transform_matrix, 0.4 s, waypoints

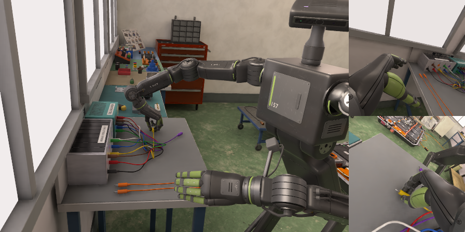R 381 -536 20, -3 -8 -100, -96 28 0, 7, tips 16 38 125, 22 60 124, 4 61 124, -10 40 66, -21 39 60. L 527 161 191, -2 -85 -53, -96 17 -23, 96, tips 15 12 123, 21 -106 124, 4 -106 125, -13 -107 122, -28 -104 102. Base. Camera 872 685 602, -42 -83 -36, -90 42 6
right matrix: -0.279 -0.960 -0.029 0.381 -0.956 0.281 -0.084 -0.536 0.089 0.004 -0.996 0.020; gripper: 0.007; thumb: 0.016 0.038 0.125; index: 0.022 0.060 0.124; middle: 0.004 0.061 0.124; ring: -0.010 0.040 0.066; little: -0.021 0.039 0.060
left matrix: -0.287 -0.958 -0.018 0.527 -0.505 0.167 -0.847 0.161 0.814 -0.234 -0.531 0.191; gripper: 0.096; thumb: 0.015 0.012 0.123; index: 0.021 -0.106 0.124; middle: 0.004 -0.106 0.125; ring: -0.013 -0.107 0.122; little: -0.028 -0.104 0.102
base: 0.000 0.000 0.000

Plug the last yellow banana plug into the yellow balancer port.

right matrix: -0.064 -0.998 -0.017 0.373 -0.985 0.066 -0.161 -0.620 0.161 0.007 -0.987 0.027; gripper: 0.000; thumb: 0.018 0.063 0.115; index: 0.021 0.047 0.119; middle: 0.004 0.053 0.120; ring: -0.010 0.040 0.065; little: -0.021 0.039 0.059
left matrix: -0.287 -0.958 -0.018 0.526 -0.505 0.167 -0.847 0.161 0.814 -0.234 -0.532 0.191
